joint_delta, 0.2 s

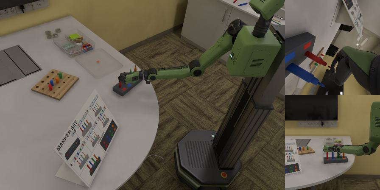R joints 28 -1 55 -1 -88, 749 -187 139, 80 -59 -14, 59 81 -4, 0, tips 18 36 107, 20 51 108, 7 44 65, -10 42 57. Torso joints 742. Base. Camera 725 1109 1247, -8 -71 -70, -100 3 8

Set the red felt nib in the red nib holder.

R501500497503501500t500504498i501495498m500500500r500500500 B500500500
